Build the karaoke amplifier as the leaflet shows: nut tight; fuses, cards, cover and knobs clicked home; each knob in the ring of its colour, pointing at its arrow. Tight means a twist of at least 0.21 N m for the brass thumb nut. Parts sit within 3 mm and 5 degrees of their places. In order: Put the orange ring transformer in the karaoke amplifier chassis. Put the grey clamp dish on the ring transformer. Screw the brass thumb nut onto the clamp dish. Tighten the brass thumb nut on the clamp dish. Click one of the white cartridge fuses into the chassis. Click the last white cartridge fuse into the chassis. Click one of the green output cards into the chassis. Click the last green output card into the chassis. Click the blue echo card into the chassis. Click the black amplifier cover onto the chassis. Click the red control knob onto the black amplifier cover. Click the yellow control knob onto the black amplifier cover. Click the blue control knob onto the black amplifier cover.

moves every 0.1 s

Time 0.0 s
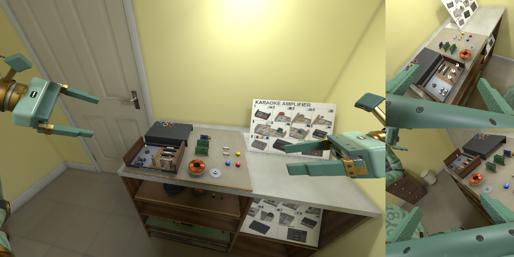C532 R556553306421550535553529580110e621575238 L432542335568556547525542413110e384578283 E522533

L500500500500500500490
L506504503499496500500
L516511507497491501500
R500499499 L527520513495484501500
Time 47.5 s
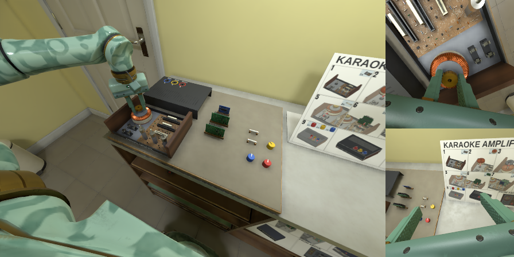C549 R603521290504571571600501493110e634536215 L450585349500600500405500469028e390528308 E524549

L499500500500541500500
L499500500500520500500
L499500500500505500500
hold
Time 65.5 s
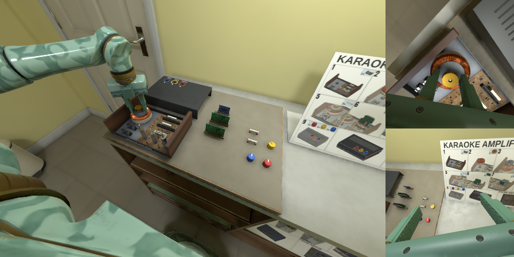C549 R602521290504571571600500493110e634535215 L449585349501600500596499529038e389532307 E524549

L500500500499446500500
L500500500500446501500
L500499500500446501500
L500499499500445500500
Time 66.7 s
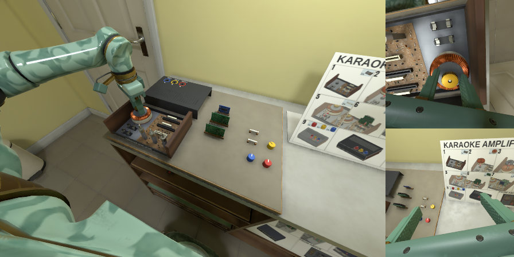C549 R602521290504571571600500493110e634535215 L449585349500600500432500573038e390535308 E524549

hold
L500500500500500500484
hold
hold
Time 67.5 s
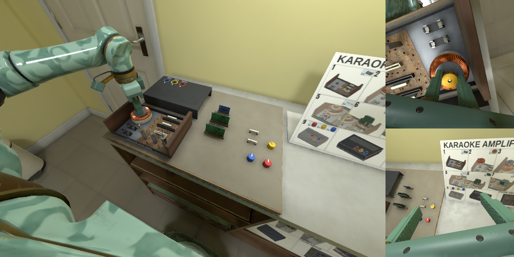C549 R602521290504571571600500493110e634535215 L449585349500600500452500588027e390535308 E524549

L500500499500553500500
L500500499500555500500e499494499
L500500499500555500500
L500500499500555500500
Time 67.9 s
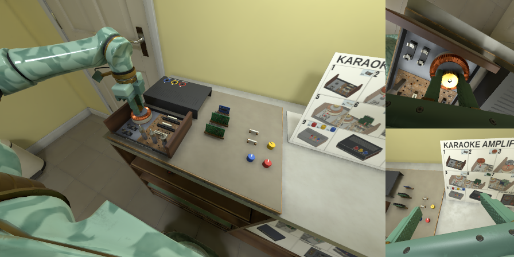C549 R602521290504571571600500493110e634536215 L449585349501600500518499598027e390534308 E524549

L500500499500555500500
L500500499500554500500
L500500499500554500500
L500500499500554500500
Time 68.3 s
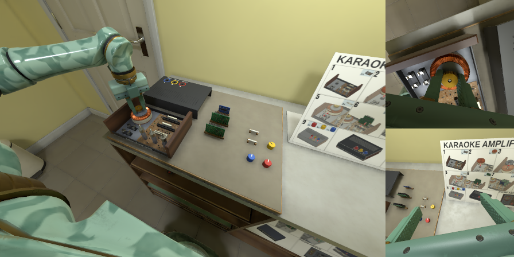C549 R602521290504571571600500493110e634536215 L449585349500600500588499548027e390533308 E524549

L500500499500554500500
L500500499500555500500
L500500499500555500500e500495500
L499500499500554500500
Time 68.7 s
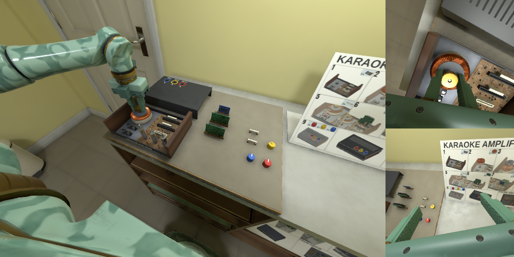C549 R602521290504571571600500493110e634535215 L450585349500600500598500480027e390532308 E524549

L499500499500554500500
L499500499500554500500
L499500499500555500500
L499500499500555500500
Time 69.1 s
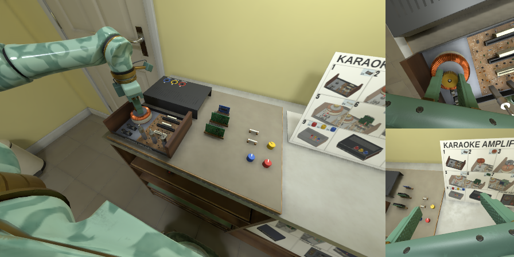C549 R602521290504571571600500493110e633535215 L449585349500600500555500417027e390531308 E524549

L499500499500554500500
L499500499500554500500e499495499
L500499499500500500500
hold
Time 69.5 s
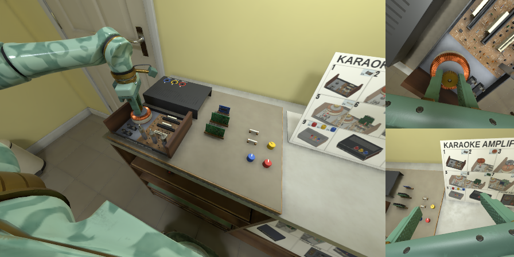C549 R602521290504571571600500493110e634535215 L450585349500600501517501401027e390530307 E524549

hold
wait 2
L500499499500501500500
L500499499500508500500
L500499499500517500500
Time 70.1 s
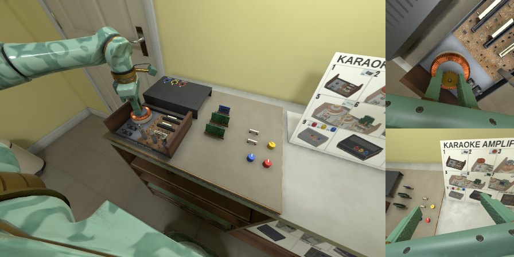C549 R602521290504571571600500493110e634535215 L449585349500600501515501401027e390530308 E524549

L500499499500522500500
L500499499500522500500
L500499499500515500500
hold
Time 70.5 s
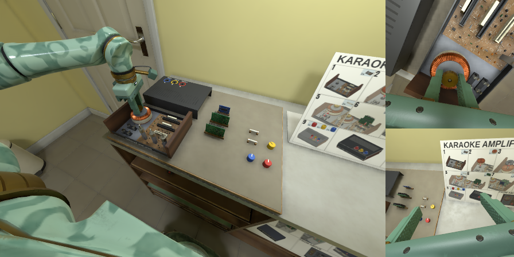C549 R602521290504571571600500493110e634535215 L449585349500600501489501401027e390530307 E524549

hold
L500500499500501500513
hold
hold
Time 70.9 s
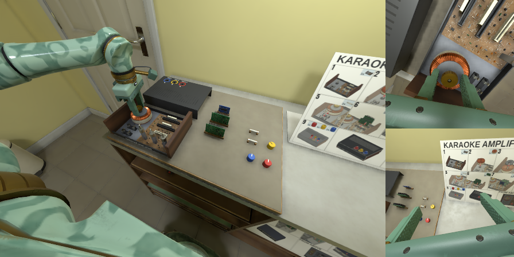C549 R602521290504571571600500493110e634535215 L449585349500600501488501401040e390530308 E524549

hold
L500497500
L500489500
L500479500
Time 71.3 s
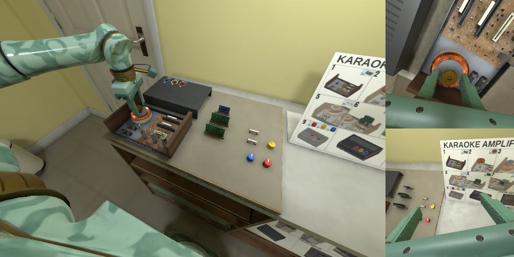C549 R602521290504571571600500493110e634535215 L450583349500600501488501401040e390529308 E524549

L500469500
L500463500
L500467500
L500478499
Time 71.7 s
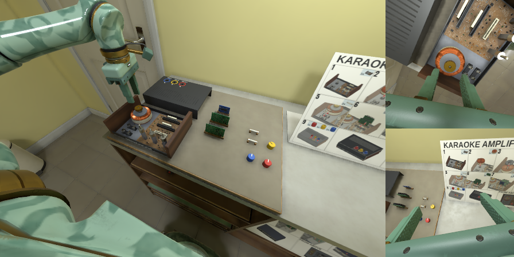C549 R602521290504571571600500493110e634535215 L450570349501600501488501401040e391525308 E524549

L499490499
L499497500
hold
hold
B500500501
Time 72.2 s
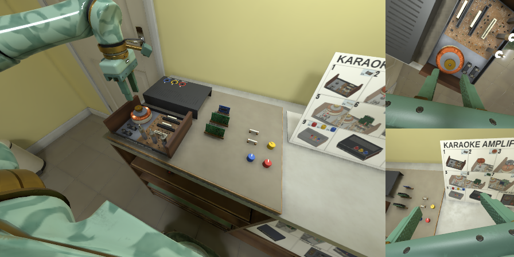C549 R602521290504571571600500493110e634535215 L449568349500600501488501401040e391524308 E524549

B500500511
B501499529
B502499545
L499500500 B502499552
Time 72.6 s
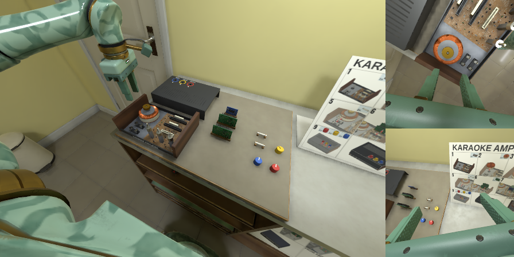C549 R602521290504571571600501493110e633535215 L449568349500600501488501401040e391524308 E524549

B502499548
B501499533
hold
hold
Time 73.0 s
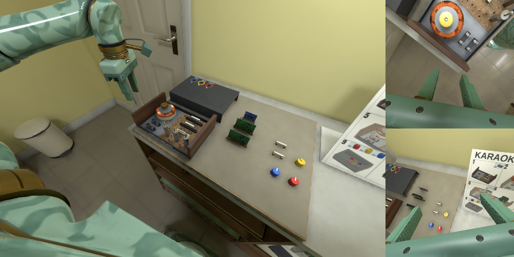C549 R602521290504571570600500493110e634535215 L449568349501600501488501401040e391524307 E524549

hold
hold
hold
L512501496500501498484
